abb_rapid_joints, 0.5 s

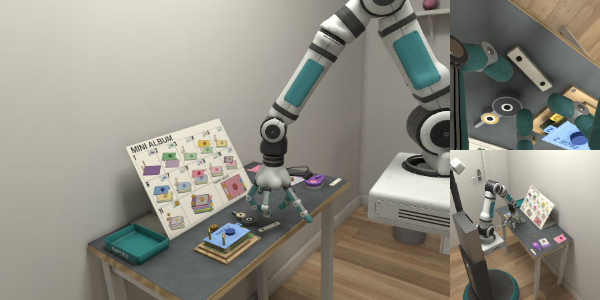R joints -24 18 128 1 31 -43, 440 173 853, 4 3 -100, 41 91 4, 47, tips 0 -31 132, 113 -37 129, 18 25 132, -19 25 132, -113 -37 129. Torso joints 630. Base. Camera -28 1002 1339, 58 -76 -29, -81 -58 -7
MoveAbsJ [-24.1,18.4,128.1,0.8,30.7,-42.6], vmax, fine, tool0;
g_MoveTo 46.6;
Set_thumb [0.0,-31.5,132.3];
Set_index [112.8,-36.9,129.2];
Set_middle [18.2,25.2,132.2];
Set_ring [-18.6,25.2,132.5];
Set_little [-112.6,-36.7,129.4];
Set_torso [630.0];
Set_base [0.0,0.0,0.0];

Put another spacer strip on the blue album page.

MoveAbsJ [-23.2,22.8,127.8,0.0,29.2,-45.6], vmax, fine, tool0;
g_MoveTo 46.5;
Set_thumb [0.0,-31.3,132.2];
Set_index [113.0,-36.6,129.0];
Set_middle [18.3,24.8,132.1];
Set_ring [-18.6,25.4,132.4];
Set_little [-111.8,-36.7,129.9];
